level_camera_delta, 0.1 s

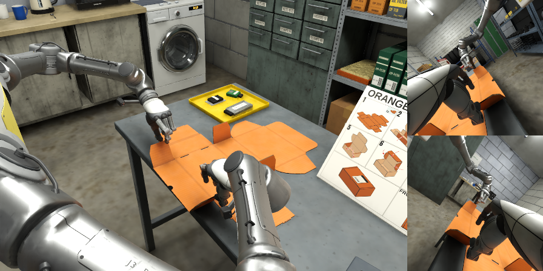R 6 599 644, -22 90 37, -48 -43 76, 22, tips 16 26 119, 17 80 123, 7 47 80, -11 43 71. L -144 599 876, 24 90 -36, -49 43 76, 21, tips 16 -26 119, 17 -81 123, 7 -47 80, -11 -44 71. Base. Camera 667, -1 55 84, 100 3 0

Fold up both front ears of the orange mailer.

R487495517512499509490t502510501i499500500m500500500r500500500 L510495482486501492491t502492501i499500501m500500500r500500499 B500500500
